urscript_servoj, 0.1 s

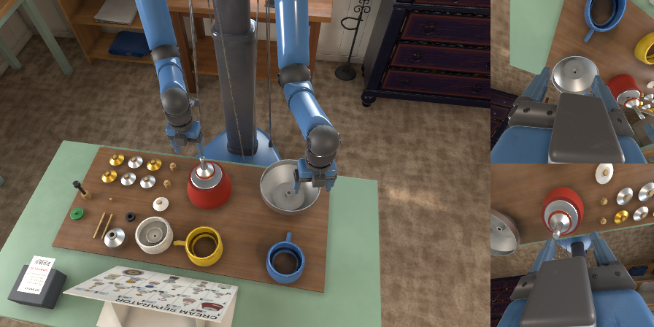R joints -26 10 103 0 -113 26, 447 -38 265, 0 1 -100, 0 -100 -1, 70. L joints 18 23 89 0 -112 -3, 541 361 289, 0 0 -100, 24 -97 0, 83. Torso joints 844. Base. Camera 1067 293 1197, -53 -13 -84, -18 98 -4
servoj([-0.4464, 0.1746, 1.8034, 0.0068, -1.9729, 0.4507]) # right
rq_move(66) # right
servoj([0.3061, 0.3967, 1.5611, 0.0042, -1.9566, -0.0605]) # left
rq_move(30) # left
set_torso([0.844])
set_base([0.000, 0.000, 0.0000])

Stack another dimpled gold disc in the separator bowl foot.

servoj([-0.3474, 0.0949, 1.8654, 0.0041, -1.9624, 0.3513]) # right
servoj([0.3061, 0.3959, 1.5632, 0.0039, -1.9574, -0.0607]) # left
set_base([0.000, 0.000, -0.0001])
